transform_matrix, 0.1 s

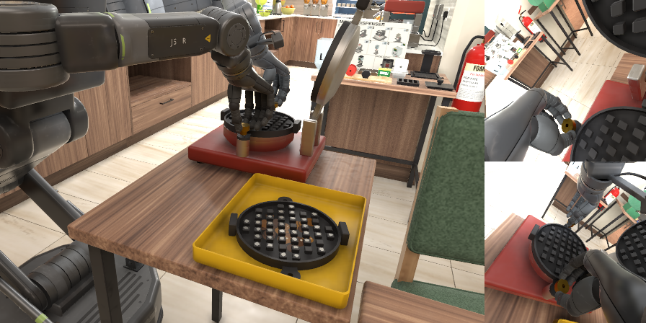R 519 71 868, -1 0 -100, 21 98 0, 18, tips 15 32 124, 22 65 125, 4 64 124, -12 60 121, -28 61 109. L 519 280 868, 0 0 -100, -49 -87 0, 18, tips 16 -30 124, 21 -64 125, 4 -63 125, -12 -60 122, -27 -62 109. Base. Camera 784 -611 1116, -33 85 -42, 92 38 5
right matrix: -0.977 0.214 -0.010 0.519 0.214 0.977 -0.001 0.071 0.010 -0.004 -1.000 0.868; gripper: 0.018; thumb: 0.015 0.032 0.124; index: 0.022 0.065 0.125; middle: 0.004 0.064 0.124; ring: -0.012 0.060 0.121; little: -0.028 0.061 0.109
left matrix: 0.873 -0.487 -0.005 0.519 -0.487 -0.873 0.004 0.280 -0.006 -0.001 -1.000 0.868; gripper: 0.018; thumb: 0.016 -0.030 0.124; index: 0.021 -0.064 0.125; middle: 0.004 -0.063 0.125; ring: -0.012 -0.060 0.122; little: -0.027 -0.062 0.109
base: 0.000 0.000 0.000

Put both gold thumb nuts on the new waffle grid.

right matrix: -0.849 0.528 -0.011 0.518 0.528 0.850 0.002 0.072 0.010 -0.004 -1.000 0.868; gripper: 0.003; thumb: 0.019 0.059 0.113; index: 0.020 0.047 0.119; middle: 0.004 0.056 0.122; ring: -0.012 0.059 0.121
left matrix: 0.654 -0.756 -0.004 0.519 -0.756 -0.654 0.005 0.282 -0.006 0.000 -1.000 0.868; gripper: 0.003; thumb: 0.018 -0.059 0.112; index: 0.020 -0.049 0.119; middle: 0.004 -0.056 0.122; ring: -0.013 -0.060 0.122
